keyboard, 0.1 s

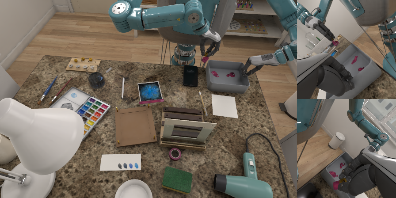R 267 525 665, -1 100 0, 100 1 2, 7, tips 14 35 125, 25 55 126, 6 58 126. L 475 612 617, -17 98 3, 98 18 -11, 0, tips 16 -39 124, 22 -50 125, 4 -51 125. Base. Camera 672, 0 80 60, 100 0 0

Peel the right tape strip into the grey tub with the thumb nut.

R> d27 f2 w1 e1 x7
